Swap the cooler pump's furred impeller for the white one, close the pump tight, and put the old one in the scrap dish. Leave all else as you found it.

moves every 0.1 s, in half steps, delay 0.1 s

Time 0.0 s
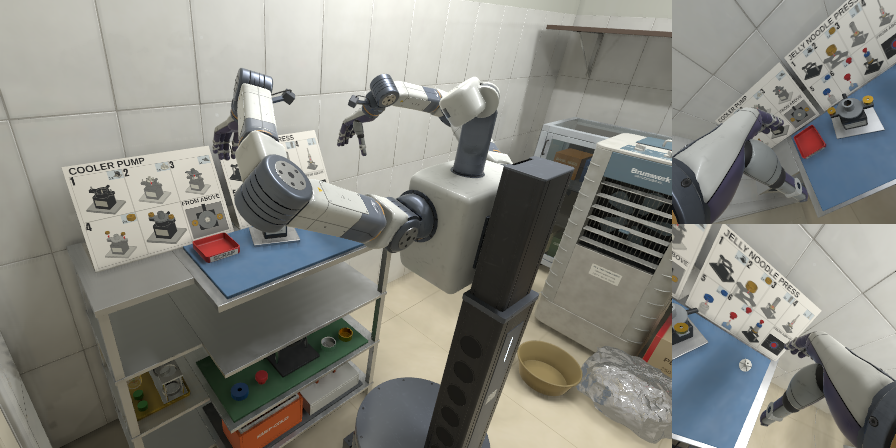C527 R518593565500600500438500578096t515488623i521606624m504606625r487607622l472604602e604562588 L444584490500600500562500422096t515512623i521394624m504394625r487393622l472396602e478563395

hold
R500498500 L500498500
R500492500e500492500 L500492500e500492500
R500484500e500482500 L500484500e500482500
R500474500e500474500 L500474500e500474500
R500468500e500466500 L500466500e500466500
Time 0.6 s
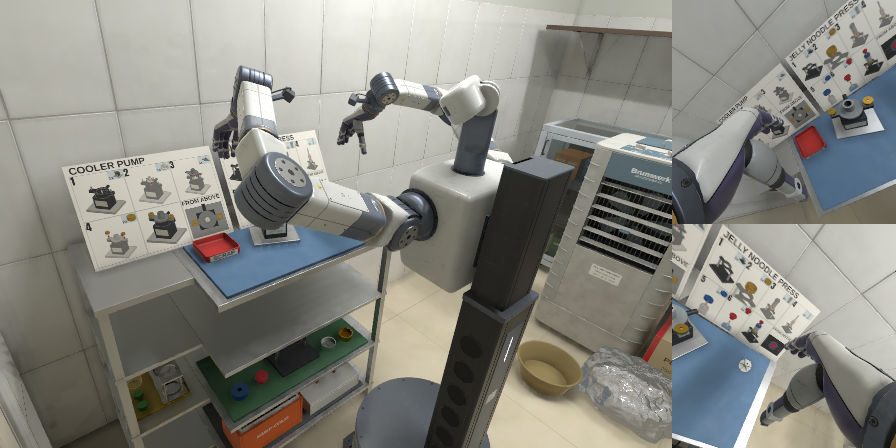C527 R518592565500600500438500578096t515488623i521606624m504606625r487607622l472604602e604561588 L444582490500600500562500422096t515512623i521394624m504394625r487393622l472396602e478561395

R500458500e500460500 L500460500e500460500
R500452500e500454500 L500452500e500454500
R500446500e499450498 L500446500e503450501
R500448500e499452498 L500446500e503450501
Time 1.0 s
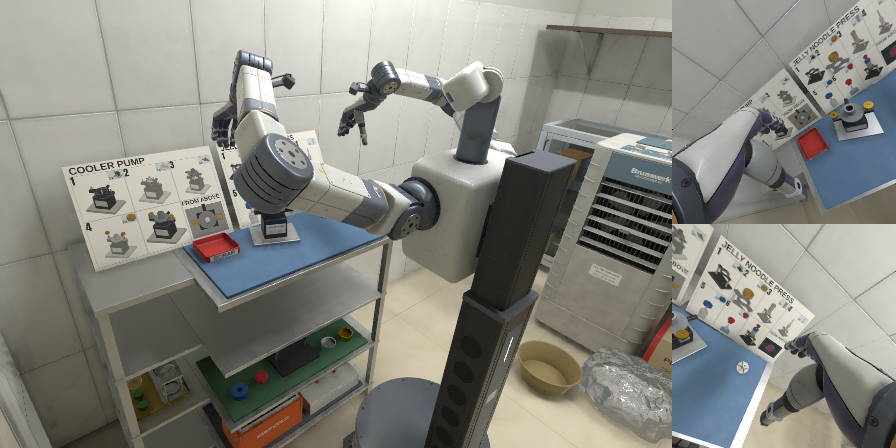C527 R518583565500600500438500578096t515488623i521606624m504606625r487607622l472604602e604553588 L444574490500600500562500422096t515512623i521394624m504394625r487393622l472396602e478553395

R502454499e500456500 L500454500e500454500
R500454500e500454500 L500456500e500456500
R500454500e500454500 L500454500e500454500
R500454500e500454500 L500454500e500454500
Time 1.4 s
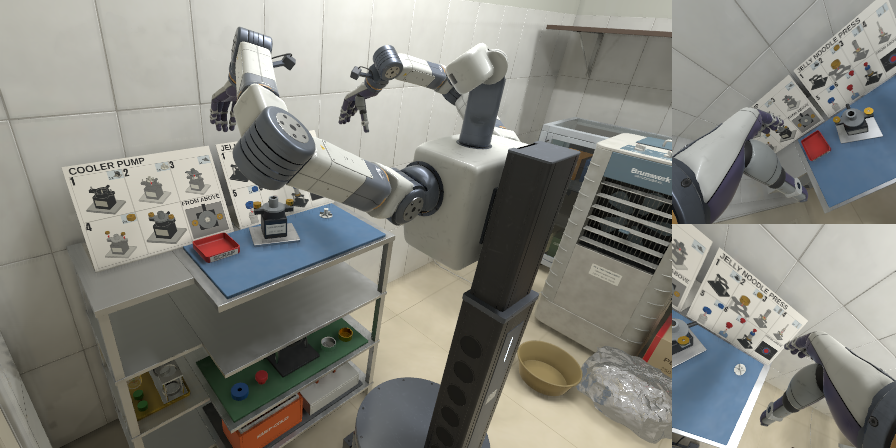C527 R518573565500600500438500578096t515488623i521606624m504606625r487607622l472604602e604543587 L444564490500600500562500422096t515512623i521394624m504394625r487393622l472396602e478543395

R500454500e500454500 L500454500e500454500
R500454500e500454500 L500454500e500454500
R500456500e500454500 L500454500e500454500
R500456500e500456500 L500456500e500456500
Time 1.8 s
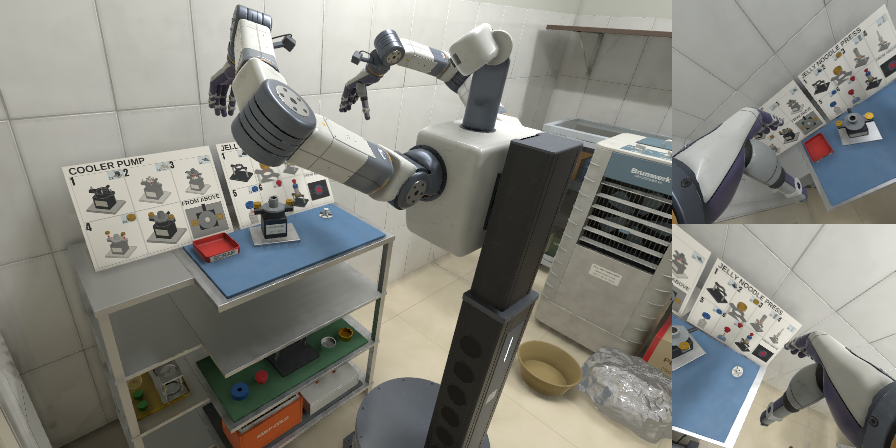C527 R518564565500600500438500578096t515488623i521606624m504606625r487607622l472604602e604533587 L444554490500600500562500422096t515512623i521394624m504394625r487393622l472396602e478534395

R500456500e500456500 L500458500e500458500
R500456500e500456500 L500458500e500458500
R500458500e500458500 L500458500e500458500
R500460500e500460500 L500458500e500458500
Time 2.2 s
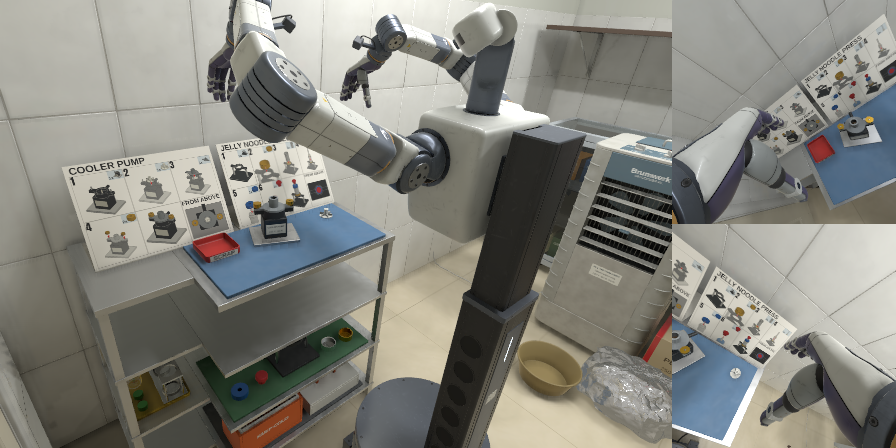C527 R518555565500600500438500578096t515488623i521606624m504606625r487607622l472604602e604524587 L444545490500600500562500422096t515512623i521394624m504394625r487393622l472396602e478525395

R500460500e500460500 L500460500e500460500
R500460500e500460500 L500460500e500460500
R500460500e500458500 L500460500e500460500
R500456500e500458500 L500456500e500458500
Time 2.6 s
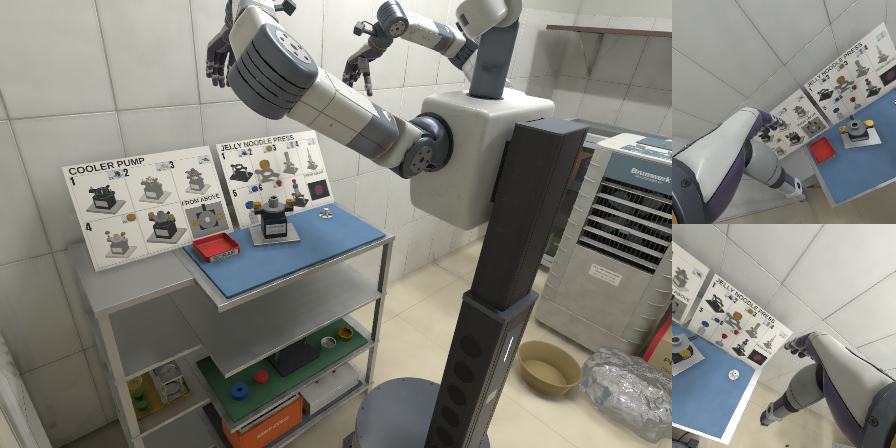C527 R518546565500600500438500578096t515488623i521606624m504606625r487607622l472604602e604516587 L444537490500600500562500422096t515512623i521394624m504394625r487393622l472396602e478517395

R500458500e500458500 L500460500e500458500
R500458500e500458500 L500458500e500458500
R500458500e500458500 L500458500e500458500
R500458500e500458500 L500458500e500458500
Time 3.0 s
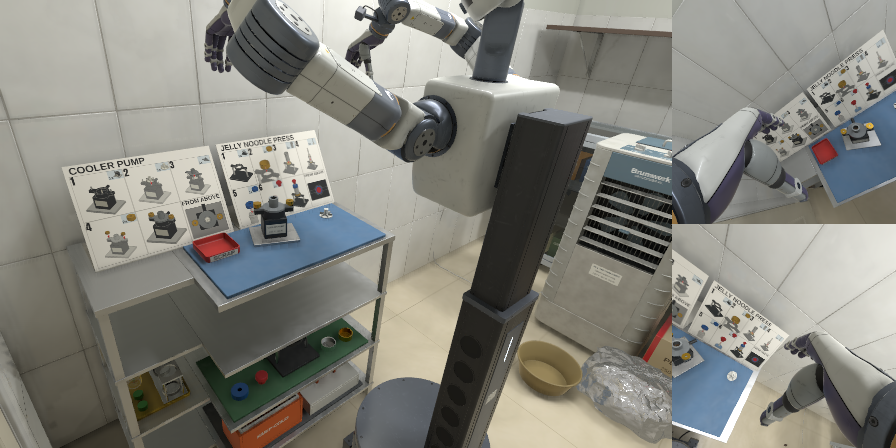C527 R518538565500600500438500578096t515488623i521606624m504606625r487607622l472604602e604508587 L444528490500600500562500422096t515512623i521394624m504394625r487393622l472396602e478508395

R500460500e500458500 L500460500e500458500
R500458500e500458500 L500458500e500458500
R500458500e500458500 L500458500e500458500
R500458500e500458500 L500458500e500458500
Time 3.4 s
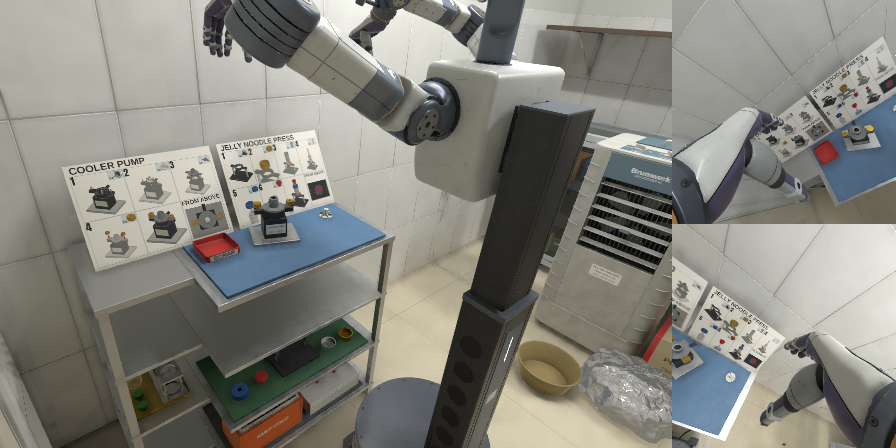C527 R518529565500600500438500578096t515488623i521606624m504606625r487607622l472604602e604499587 L444520490500600500562500422096t515512623i521394624m504394625r487393622l472396602e478499395

R500460500e500458500 L500460500e500460500
R500460500e500458500 L500458500e500460500
R500462500e501462502 L500462500e499462498
R500468500e499464503 L500468500e497466497
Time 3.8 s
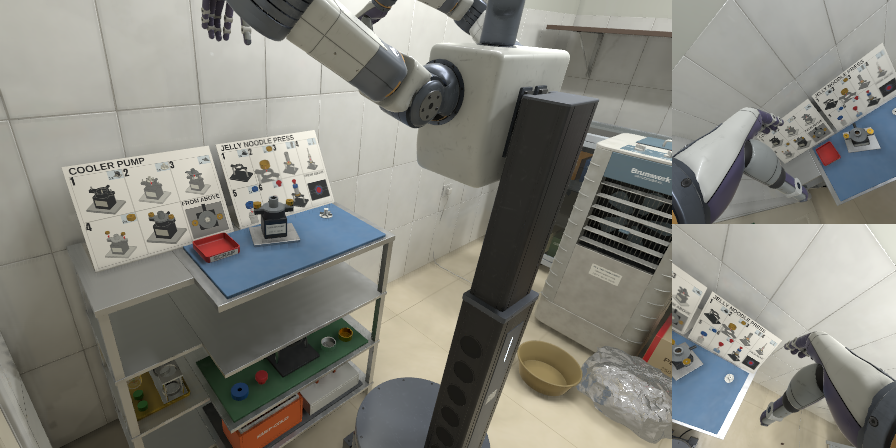C527 R518521565500600500438500578096t515488623i521606624m504606625r487607622l472604602e604490587 L444511490500600500562500422096t515512623i521394624m504394625r487393622l472396602e478491395

R500478500e499470503 L500478500e497474497
R500488500 L500488500e499484498
L500496500
hold
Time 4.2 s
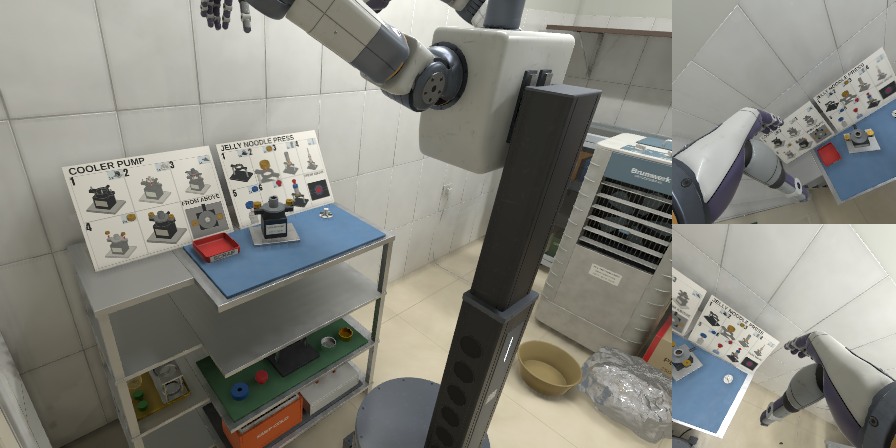C527 R518516565500600500438500578096t515488623i521606624m504606625r487607622l472604602e604484588 L444506490500600500562500422096t515512623i521394624m504394625r487393622l472396602e478485395

hold
L500498500
R500498500
hold
B500500503
B500500510
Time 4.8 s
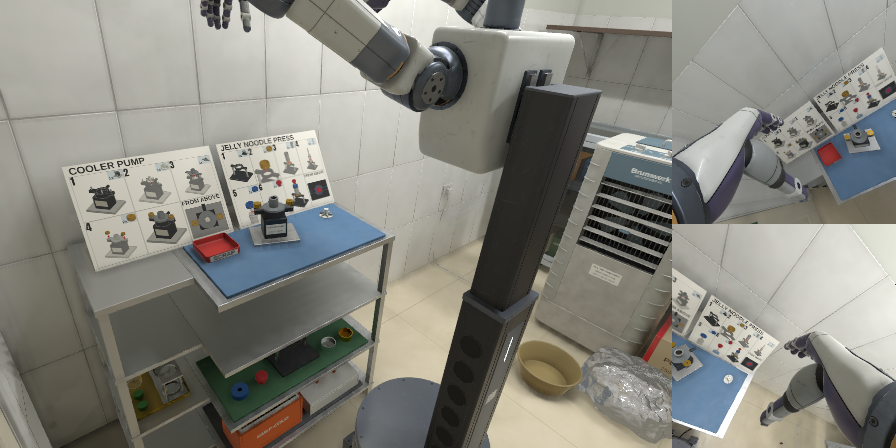C527 R518516565500600500438500578096t515488623i521606624m504606625r487607622l472604602e604485588 L444506490500600500562500422096t515512623i521394624m504394625r487393622l472396602e478485395

B500500519
B500500528
B500500537
B500500545
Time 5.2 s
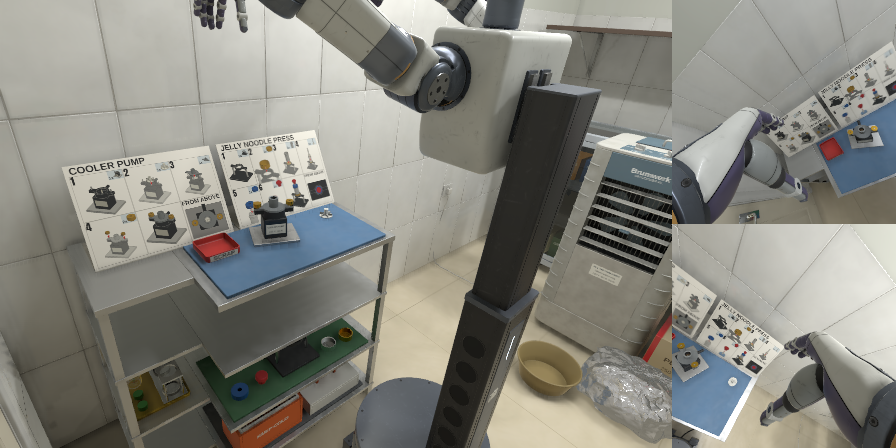C527 R512516561500600500433500574096t515488623i521606624m504606625r487607622l472604602e598484588 L443506480500600500567500426096t515512623i521394624m504394625r487393622l472396602e482485389

B500500552
B500500559
B500500565
B500500571
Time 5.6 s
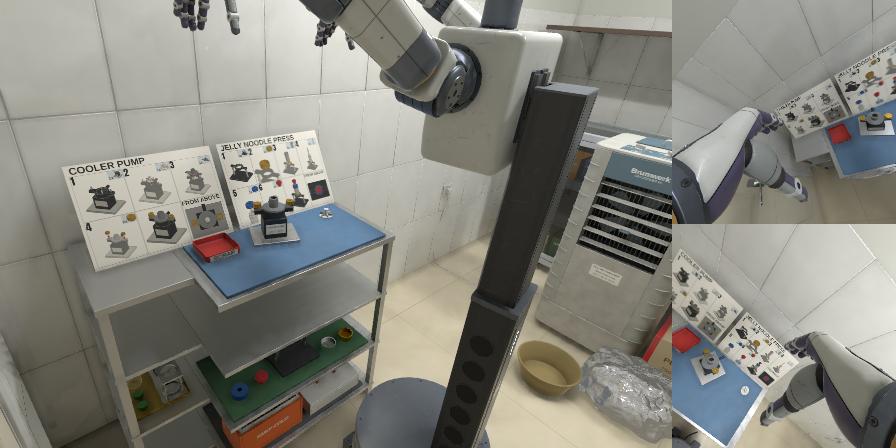C527 R497516546500600500422500562096t515488623i521606624m504606625r487607622l472604602e579484588 L442506456500600500578500438096t515512623i521394624m504394625r487393622l472396602e494485373

B500500575
B500500579
B500500582
B500500583
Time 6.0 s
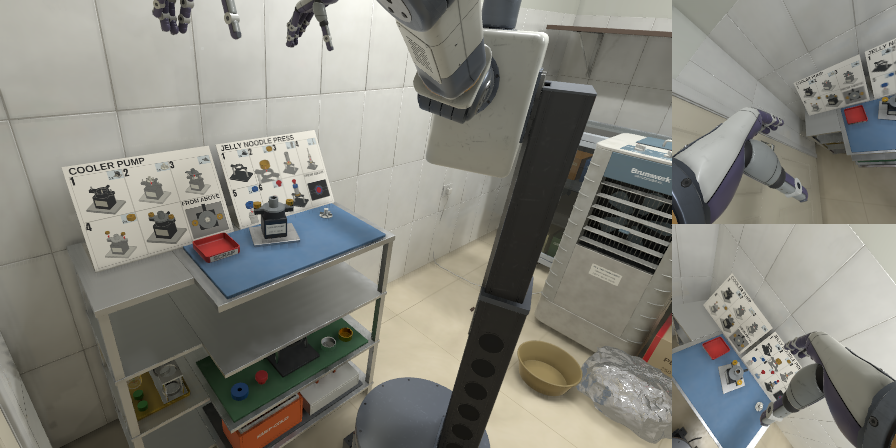C527 R481516523500600500410500543096t515488623i521606624m504606625r487607622l472604602e552484582 L448506422500600500590500457096t515512623i521394624m504394625r487393622l472396602e517485354

B500500582
B500500583
B500500582
B500500578
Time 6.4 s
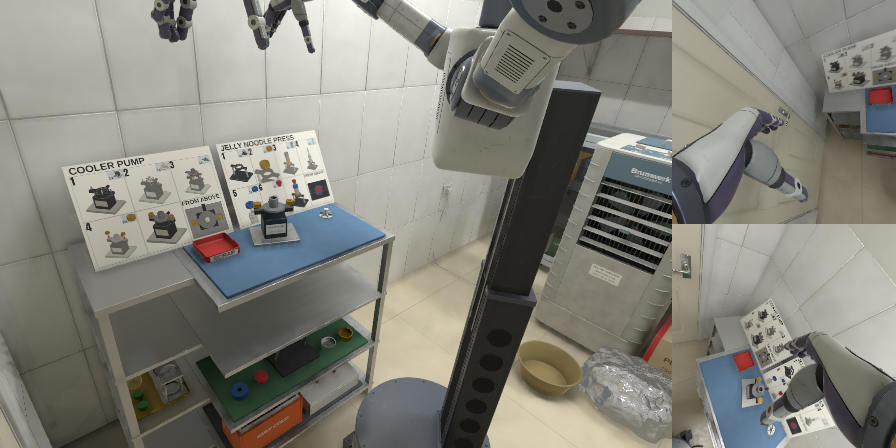C527 R471516494500600500402500519096t515488623i521606624m504606625r487607622l472604602e525484569 L463506389500600500598500481096t515512623i521394624m504394625r487393622l472396602e547485339

B500500575
B500500570
B500500564
B500500558
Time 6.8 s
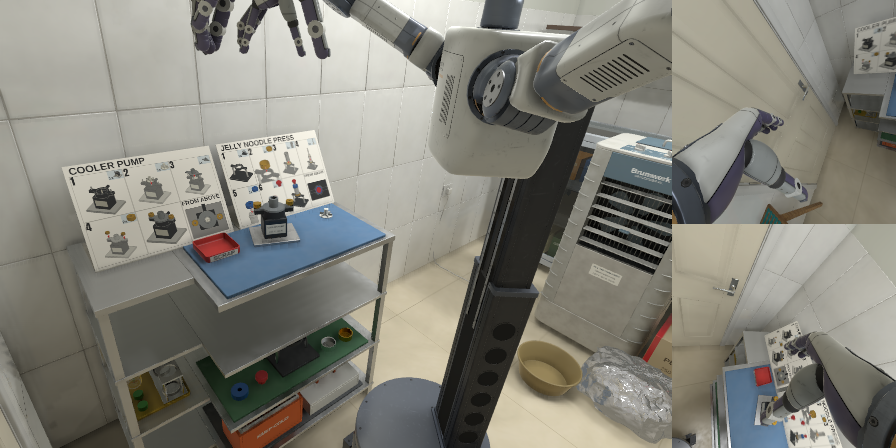C527 R467516467500600500400500498096t515488623i521606624m504606625r487607622l472604602e503484551 L483506362500600500600500502096t515512623i521394624m504394625r487393622l472396602e576485333

B500500552
B500500544
B500500536
B500500527
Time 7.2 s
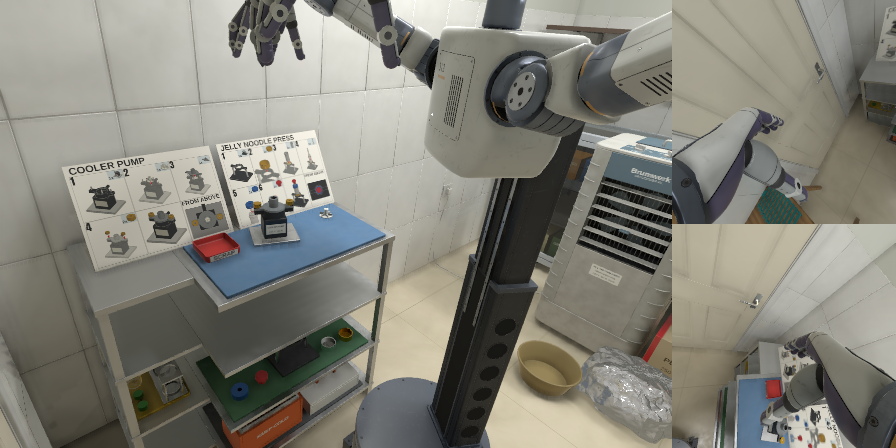C527 R469516449500600500401500483096t515488623i521606624m504606625r487607622l472604602e491484537 L499506348500600500599500517096t515512623i521394624m504394625r487393622l472396602e597485332

B500500518
B500500509
hold
hold
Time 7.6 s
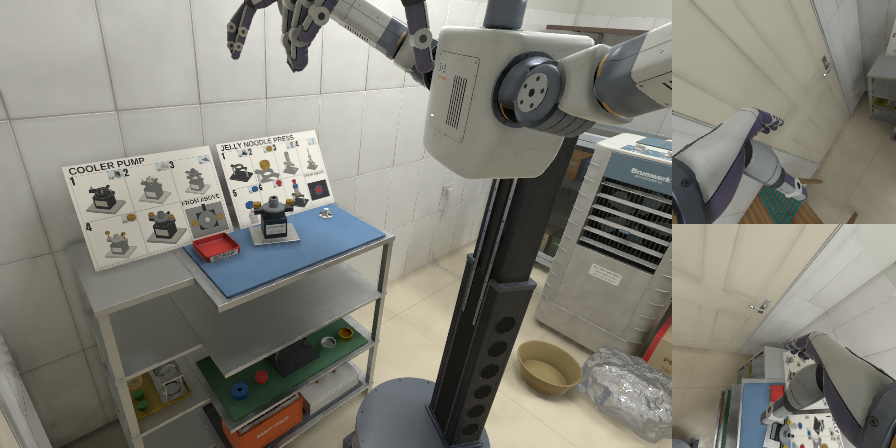C527 R469515443500600500402500479096t515488623i521606624m504606625r487607622l472604602e487484530 L505506344500600500598500522096t515512623i521394624m504394625r487393622l472396602e605485333

hold
hold
hold
E497501
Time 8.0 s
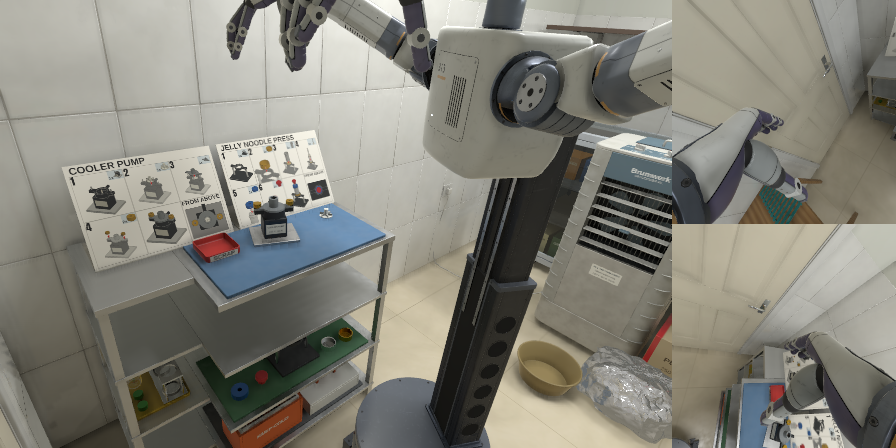C527 R469516444500600500402500479096t515488623i521606624m504606625r487607622l472604602e487484531 L505506344500600500598500522096t515512623i521394624m504394625r487393622l472396602e605485333

E481504
E453510
E420516
E388523
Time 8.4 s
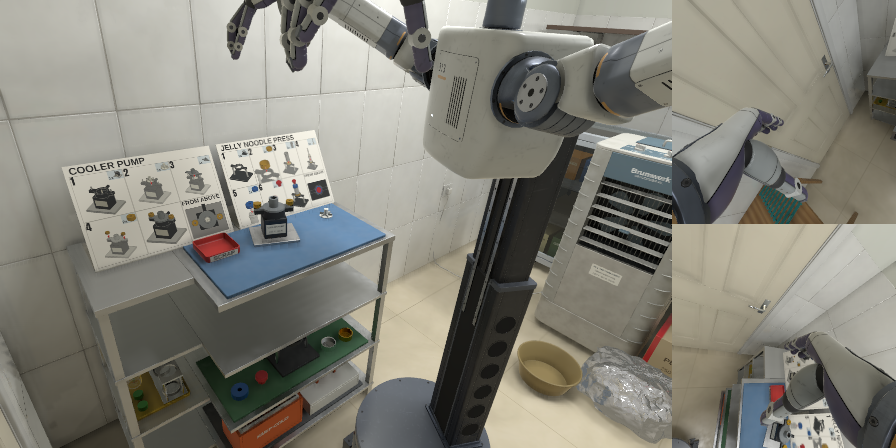C527 R469516443500600500402500479096t515488623i521606624m504606625r487607622l472604602e487484531 L505506344500600500598500522096t515512623i521394624m504394625r487393622l472396602e605485333

E365528
E350531
E346532
E354530
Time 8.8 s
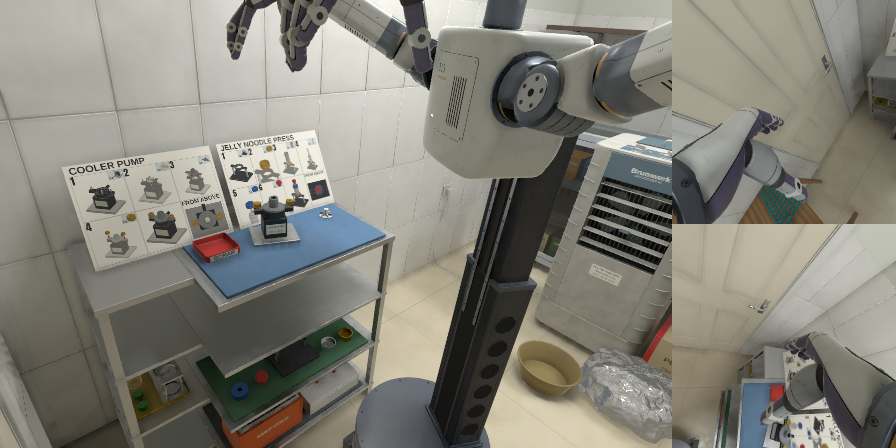C527 R469516443500600500402500479096t515488623i521606624m504606625r487607622l472604602e487484531 L505506344500600500598500522096t515512623i521394624m504394625r487393622l472396602e605485333

E371526
E399520
E433514
hold
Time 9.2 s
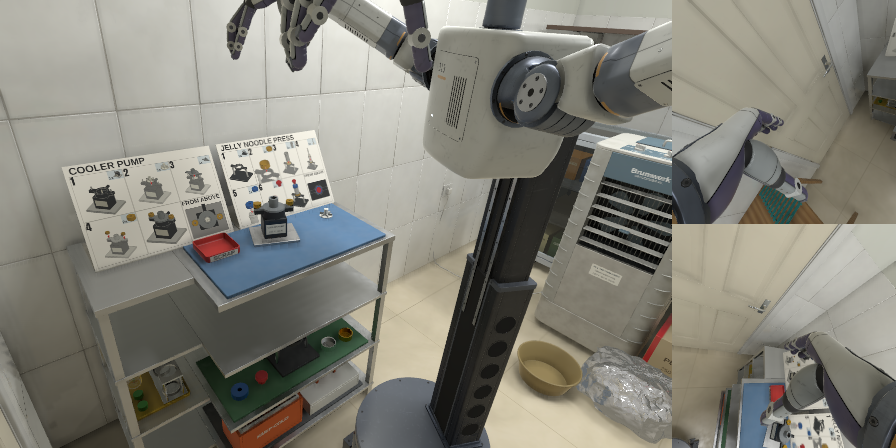C527 R469516444500600500402500479096t515488623i521606624m504606625r487607622l472604602e487484531 L505506344500600500598500522096t515512623i521394624m504394625r487393622l472396602e605485333

hold
hold
hold
hold
hold
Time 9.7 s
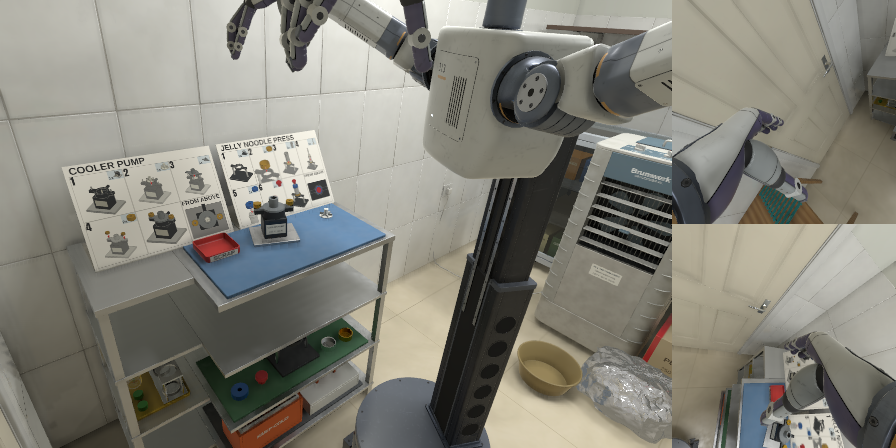C527 R469516443500600500402500479096t515488623i521606624m504606625r487607622l472604602e487484531 L505506344500600500598500522096t515512623i521394624m504394625r487393622l472396602e605485333

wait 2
Ri501500500r500489501l500498501
Ri502500500m501500500r500458494l502476507
Ri502500500m502500500r502437467l506446496
Rm502500500r503449447l507439468
Rr502477457l505461455
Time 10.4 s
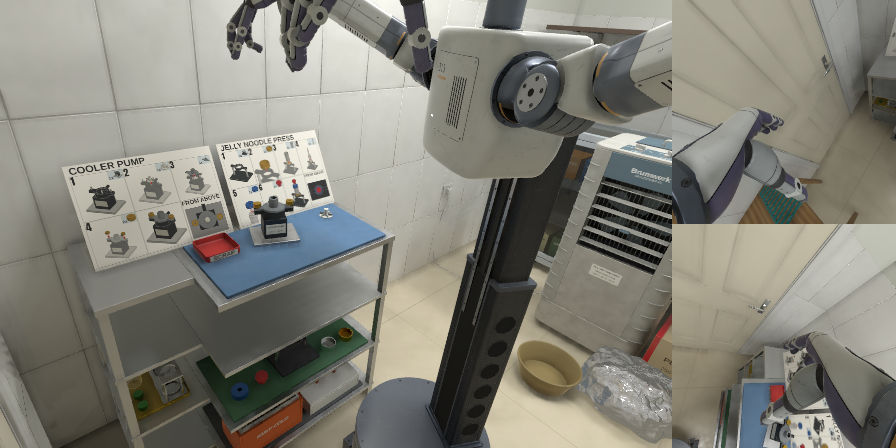C527 R469516443500600500402500479096t515488623i523605624m505606625r488550603l476563606e487484531 L505506344500600500598500522096t515512623i521394624m504394625r487393622l472396602e605485333

Rl501489465
Rr500500496l500501484
Rr500500498
Rr500501496l501500497
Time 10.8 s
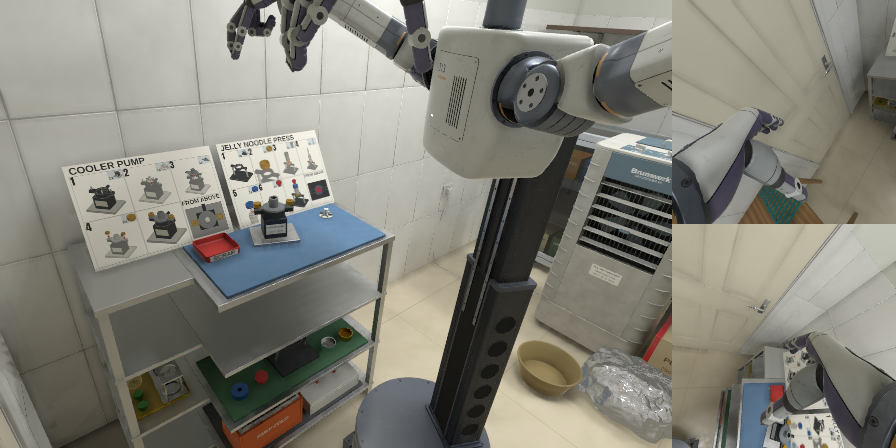C527 R469516443500600500402500479096t515488623i523606624m506606625r490539570l478539562e487484531 L505506344500600500598500522096t515512623i521394624m504394625r487393622l472396602e605485333

R502502496497500499500r500500498
R505504490495500496500r500500498
R508506483491500494500r500500498
R511508476486502490500
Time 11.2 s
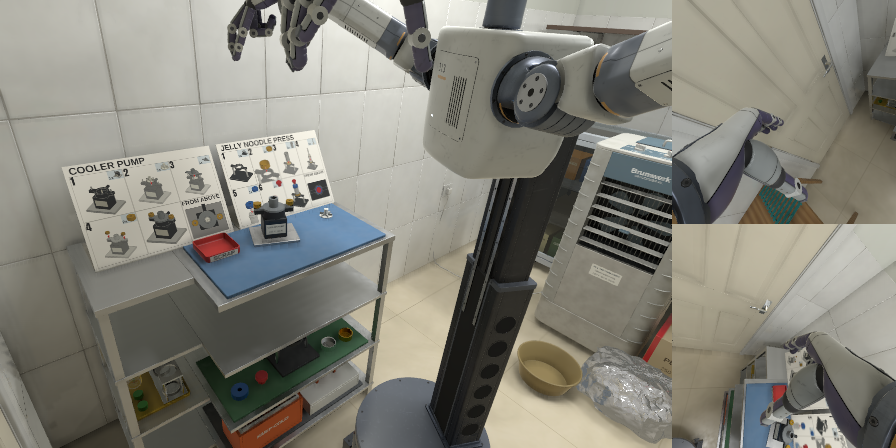C527 R470516442502600498402501479096t515488623i523606624m506606625r490540567l479539560e487485530 L505506344500600500598500522096t515512623i521394624m504394625r487393622l472396602e605485333

R515510471481502488500
R518510465477502486500e486530492
R522512460474504481500
R526512455471506476500
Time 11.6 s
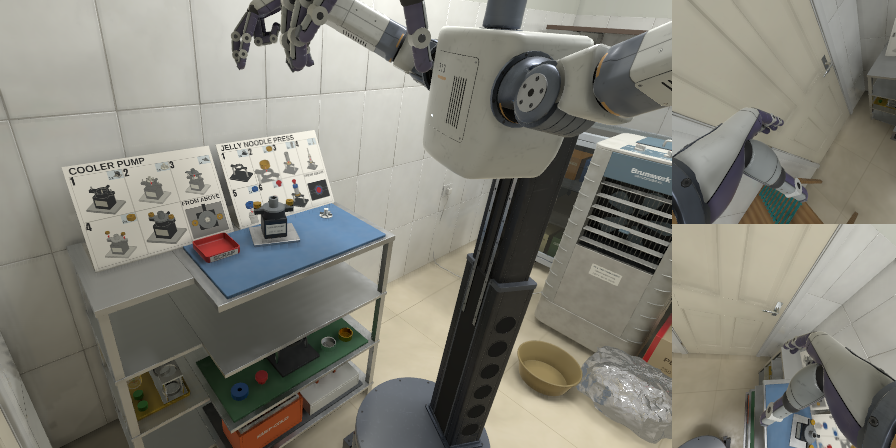C527 R474518435510598484402507480096t515488623i523606624m506606625r490540566l479539560e485489529 L505506344500600500598500522096t515512623i521394624m504394625r487393622l472396602e605485333

R529508453467506471500
R534504450464508469500e482550490
R538500448460510464500e481558488
R539496447459512457500e483560487
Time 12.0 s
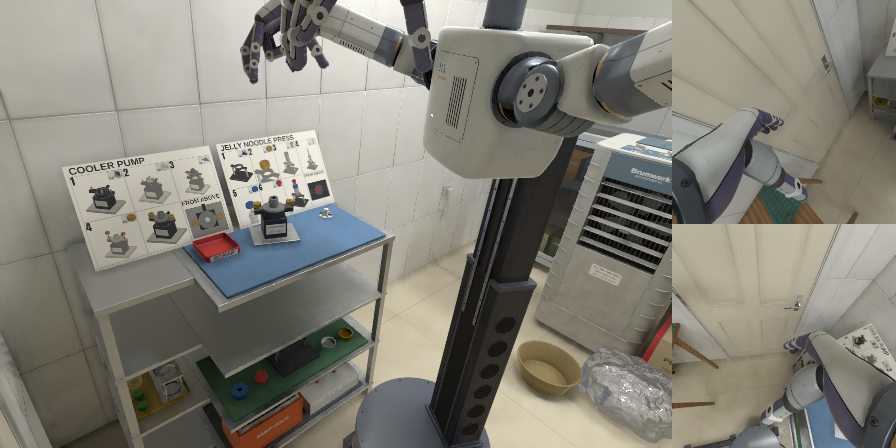C527 R481519424528588461404522481096t515488623i523606624m506606625r490540566l479539560e481497527 L505506344500600500598500522096t515512623i521394624m504394625r487393622l472396602e605485333

R539488447457512451500e484564486
R539480449456514445500e485572488
R537472453454516439500e488578489
R532464461455518434500e491582486
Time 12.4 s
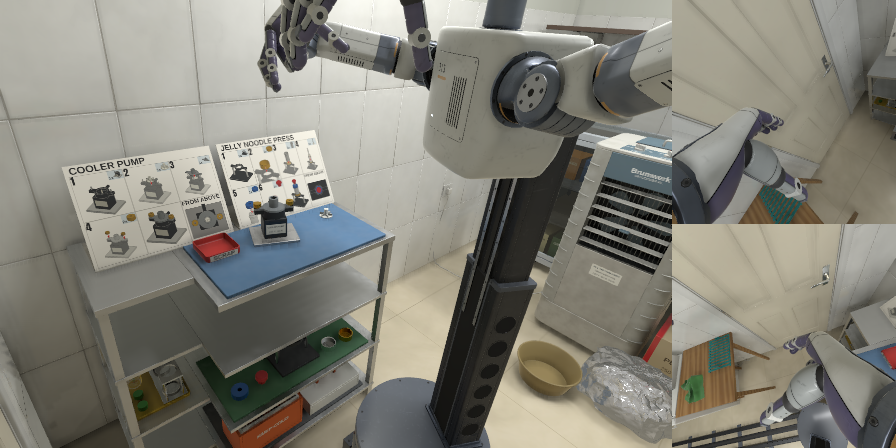C527 R490515412549557434415549479096t515488623i523606624m506606625r490540566l479539560e478510524 L505506344500600500598500522096t515512623i521394624m504394625r487393622l472396602e605485333

R525456468456518426500
R516448476456518419500e500588493
R503444486454518413500e506596494
R487440499455516407500e511598488
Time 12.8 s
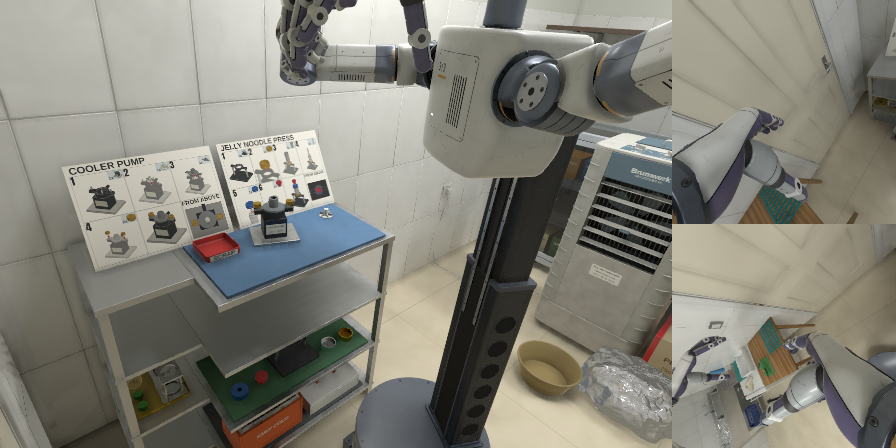C527 R495503405556504417447579468096t515488623i523606624m506606625r490540566l479539560e477526522 L505506344500600500598500522096t515512623i521394624m504394625r487393622l472396602e605485332

R472440508457514402500e518602491
R461446513453512397500e526606488
R455462512451508401500e534606486
R458480505449504409500e539602483
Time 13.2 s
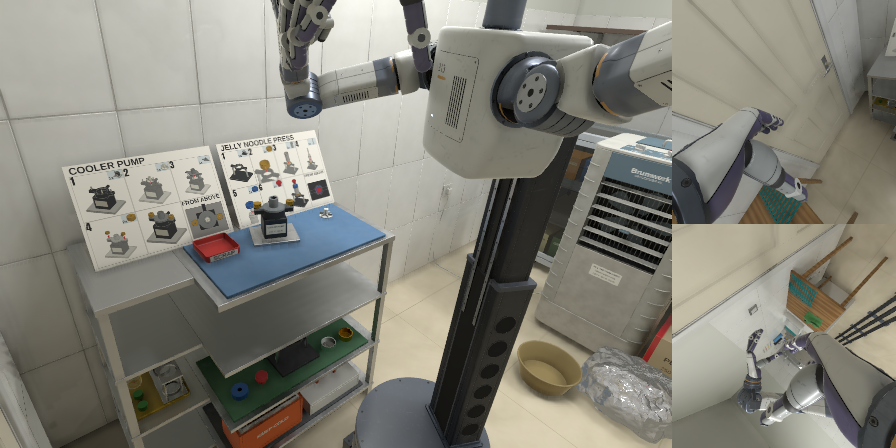C527 R488489407529447421501583445096t515488623i523606624m506606625r490540566l479539560e480546520 L505506344500600500598500522096t515512623i521394624m504394625r487393622l472396602e605485333

R467496497451504422500e543594478
R477506493451504434500e543582478
R478514495451504438500e547576477
R476522503451506441500e550574478
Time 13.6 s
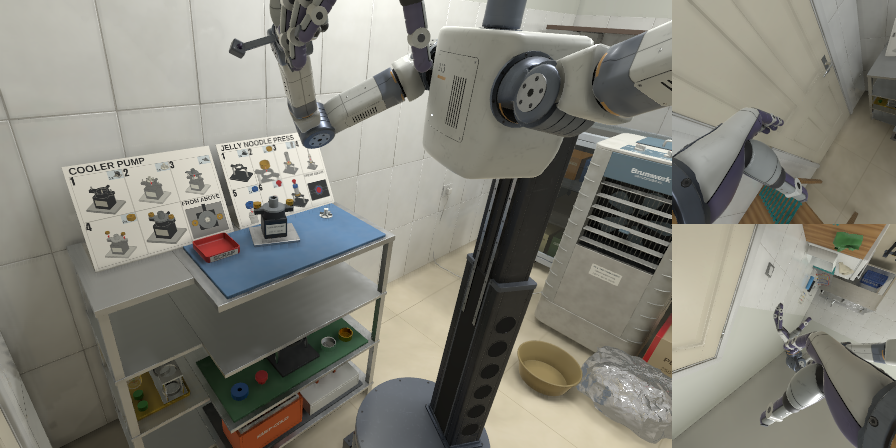C527 R479487408489417445537548420096t515488623i523606624m506606625r490540566l479539560e488565516 L505506344500600500598500522096t515512623i521394624m504394625r487393622l472396602e605485333

R475530513451508441500e554572477
R475540523450508439500e560570479
R473546532449508438500e564566478
R472556539449510438500e567562479
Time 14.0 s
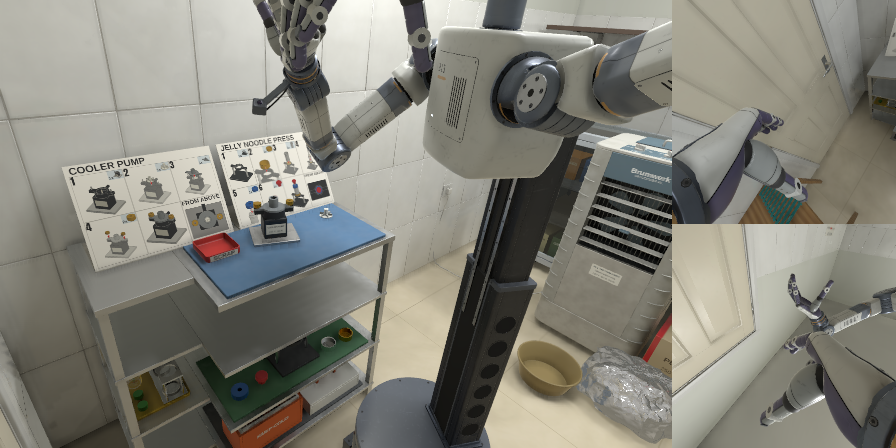C527 R472494412451416476543500410096t515488623i523606624m506606625r490540566l479539560e499579512 L505506344500600500598500522096t515512623i521394624m504394625r487393622l472396602e605485333

R474568545449512438500e570558479
R478580552448514436500e575556481
R484590557448516436500e578550481
R492600562449520438500e581546482
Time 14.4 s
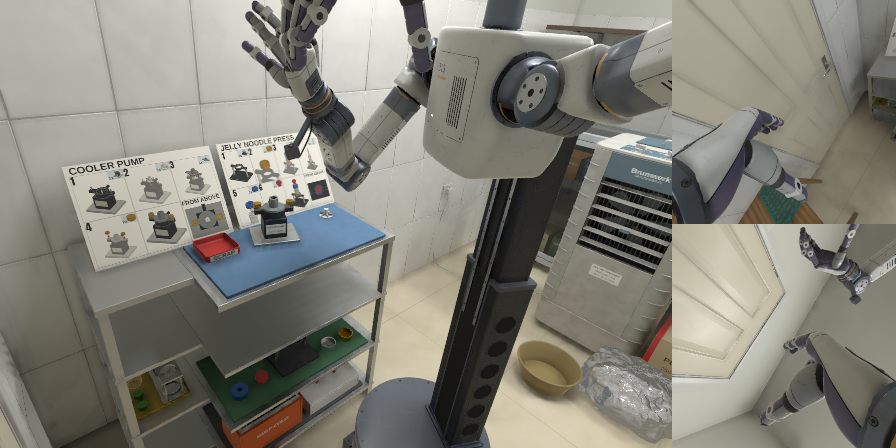C527 R466509423418444508525451416096t515488623i523606624m506606625r490540566l479539560e513591508 L505506344500600500598500522096t515512623i521394624m504394625r487393622l472396602e605485333

R502608563448524441500e583540481
R513616565448526441500e584536480
R526622567450528439500e585532481
R538624568451530441500e585528481
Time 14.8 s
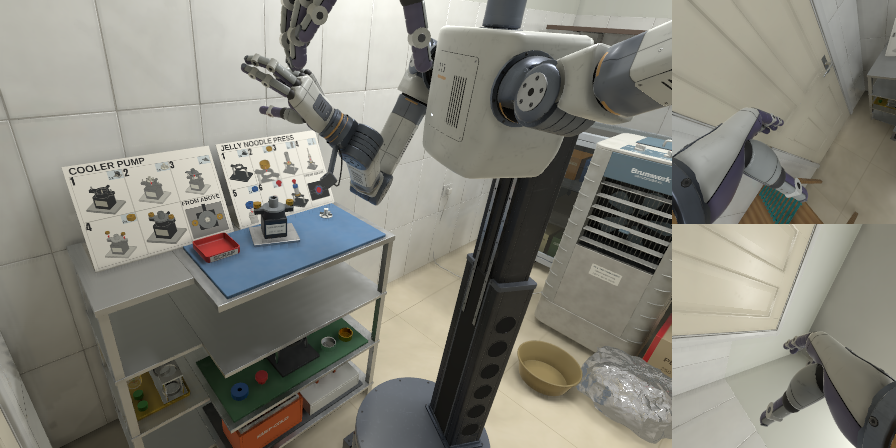C527 R466534438407491535485422439096t515488623i523606624m506606625r490540566l479539560e530600505 L505506344500600500598500522096t515512623i521394624m504394625r487393622l472396602e605485333

R543626572452536443500e582520484
R539630587451542441500e577514484
R508628613448552441500e557510490
R468608629452554450500e528504496
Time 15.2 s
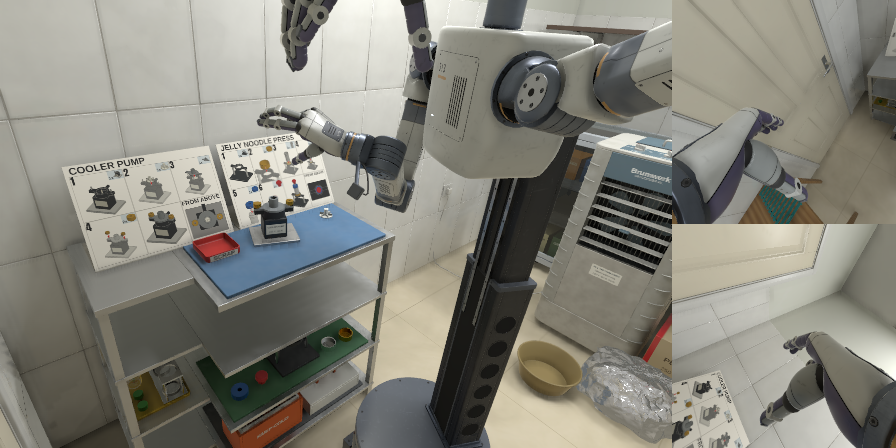C527 R474562455425542551442422477096t515488623i523606624m506606625r490540566l479539560e546605503 L505506344500600500598500522096t515512623i521394624m504394625r487393622l472396602e605485333

R442580629460550464500e501500502
R441560623466544472500e487498506
R448550620467542478500e484500508
R461544615468540483500e485500510
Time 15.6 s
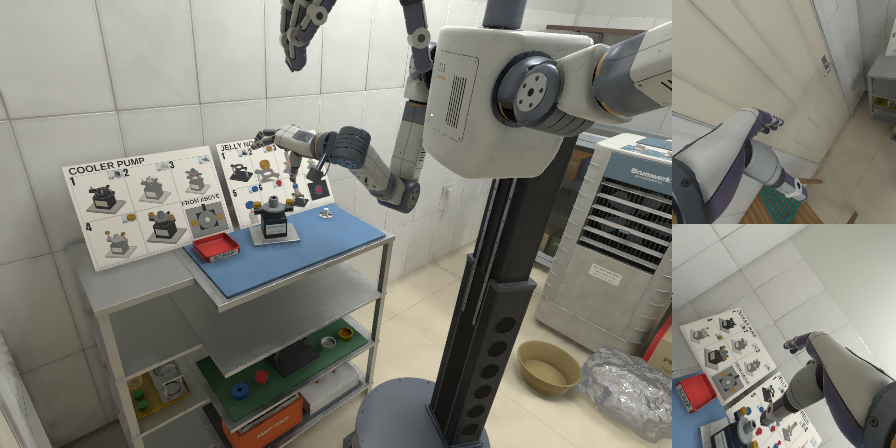C527 R466580481458573554423440521096t515488623i523606624m506606625r490540566l479539560e549605503 L504506344500600500598500522096t515512623i521394624m504394625r487393622l472396602e605485333

R472542613467538485500e485500510
R481538604468536487500e486500511
R488534600470536490500e486498511
R493532594471536492500e488498510
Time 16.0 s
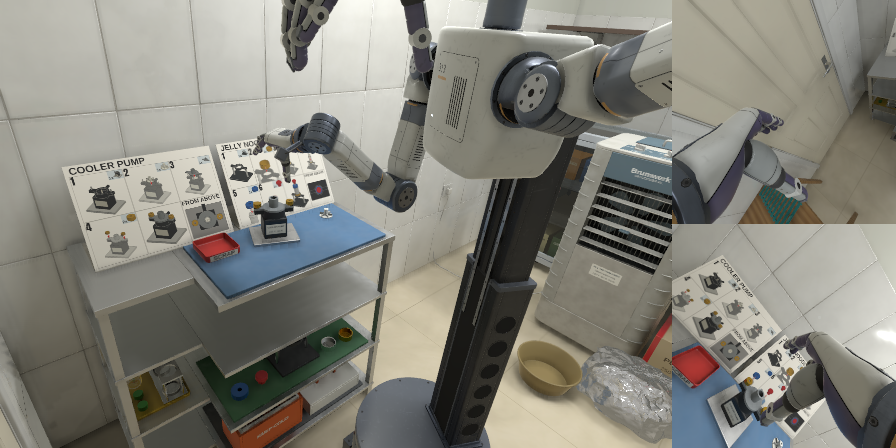C527 R462589503480588543428457554096t515488623i523606624m506606625r490540566l479539560e547605505 L505506344500600500598500522096t515512623i521394624m504394625r487393622l472396602e605485333

R498530587472534494500e490498511
R504528578475532494500e492500510
R510524572475530494500e492500510
R511522566476528496500e494500509
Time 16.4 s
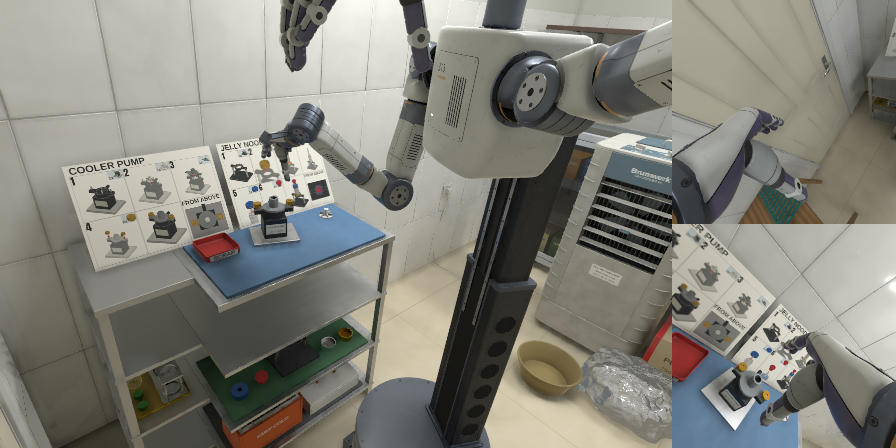C527 R463596520493596529442473577096t515488623i523606624m506606625r490540566l479539560e545605508 L505506344500600500598500522096t515512623i521394624m504394625r487393622l472396602e605485333

R513520558479526497500e494500509
R513518554480524498500e496500509
R513516546483522499500e495500508
R513512544484520501500e497500507
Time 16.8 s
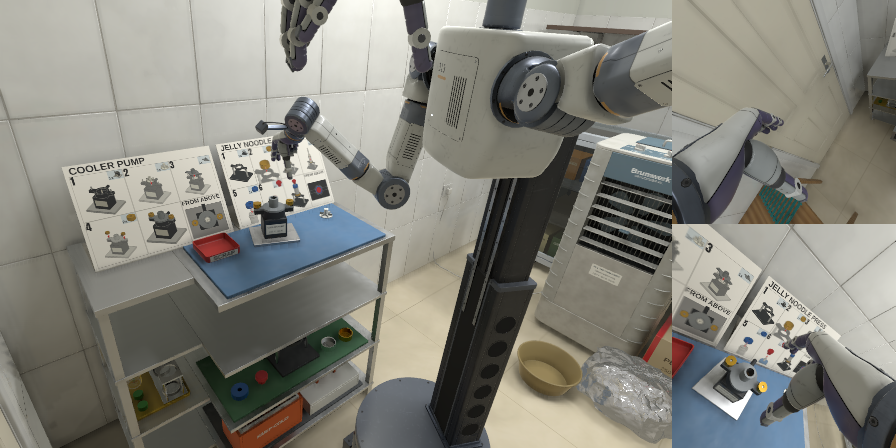C527 R465600531499599514456487589096t515488623i523606624m506606625r490540566l479539560e544605509 L505506344500600500598500522096t515512623i521394624m504394625r487393622l472396602e605485333

R514512536486518500500e497500507
R512510530488516500500e497500507
R511508524490512499500
R510506520493510500500
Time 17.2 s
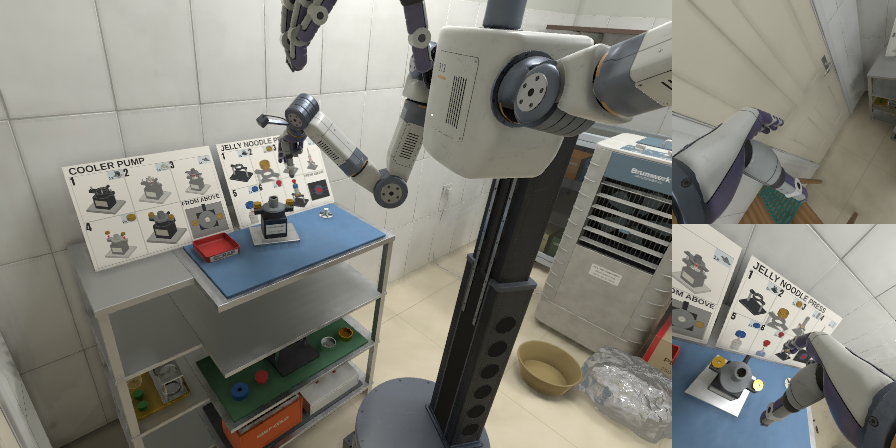C527 R468603538500600505468496595096t515488623i523606624m506606625r490540566l479539560e543605511 L505506344500600500598500522096t515512623i521394624m504394625r487393622l472396602e605485333

R507504515493508500500
R504504510496506500500
R503502505
hold
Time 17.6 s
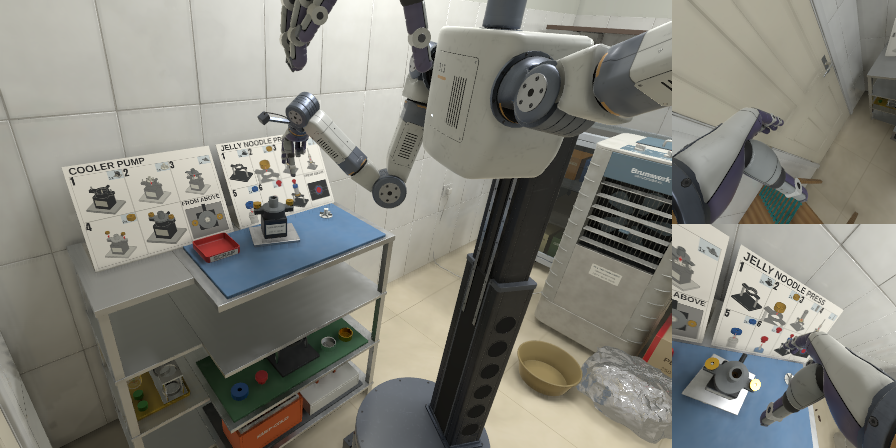C527 R469604540500600500473500596096t515488623i523606624m506606625r490540566l479539560e543605511 L505506344500600500598500522096t515512623i521394624m504394625r487393622l472396602e605485333

R501500502
hold
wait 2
R499510498500516500500t500510501i500486501m500489500e495500510
R500522500499532498500t500512501i500485501m500488500e490498511
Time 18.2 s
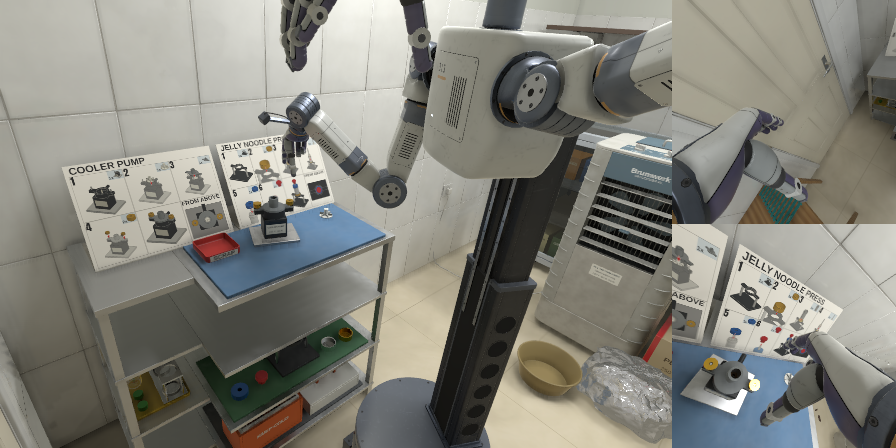C527 R470604541500600500473500596096t515488623i523606624m506606625r490540566l479539560e543605511 L505506344500600500598500522096t515512623i521394624m504394625r487393622l472396602e605485333

R500528500499540498500t500513501i501487500m500488500
R498528501500540500500t500512500i501489500m500488500
R499530498500540500500t500513500i500488500m500488500e485492457
R499530498500540500500t500512500i500488500m500488500e483490454
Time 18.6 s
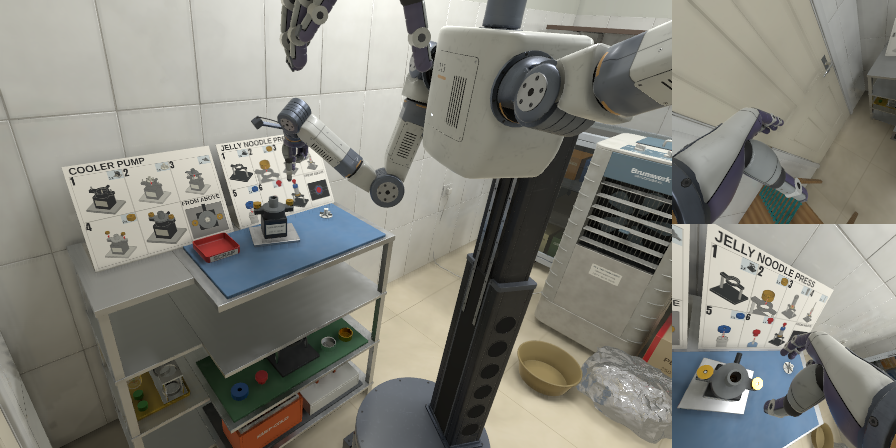C527 R470609541500600500497500600072t515503624i524588625m506591625r490540566l479539560e541604510 L505506344500600500598500522096t515512623i521394624m504394625r487393622l472396602e605485333

R500528500500540500500t500511500i500488500m500488500e481488455
R500528500500538500500t500510500i500495500m500488500e480488461
R500528500500536500500t500509500i500495500m500495500e479486463
R498520501500526500500t500502500i500496500m500495500e484490475
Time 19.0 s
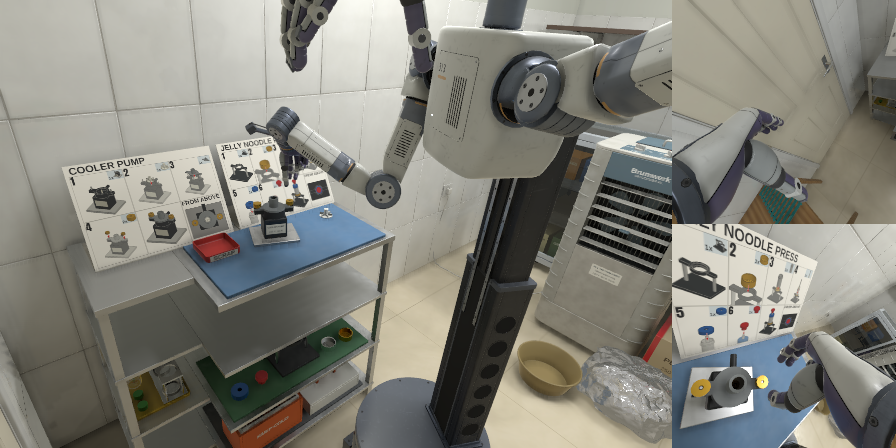C527 R470615541500600500525501597042t515517624i524573625m506575625r490540566l479539560e537602501 L505506344500600500598500522096t515512623i521394624m504394625r487393622l472396602e605485333

Rt500503500m500497500
Rt500504499m500497499
Rt501518496i499492498m500491497r500501498l500501498
Rt500505499i500497499m500497499r500501500l500501499
